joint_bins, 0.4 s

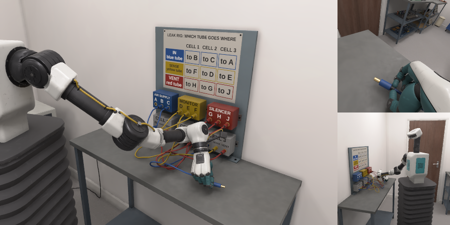R joints 8 49 54 21 -100 165, 198 -716 16, 3 -36 -93, -100 6 -6, 0, tips 17 35 107, 19 55 108, 7 45 64, -10 43 56, -22 41 51. Torso joints 443. Base. Camera -641 -739 636, 91 22 -36, 24 -97 1

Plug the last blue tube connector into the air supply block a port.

80 133 196 109 108 133 0 128 131 127 128 126 126 128 128 127 128 128 128 128 128 128 128 128 128 128
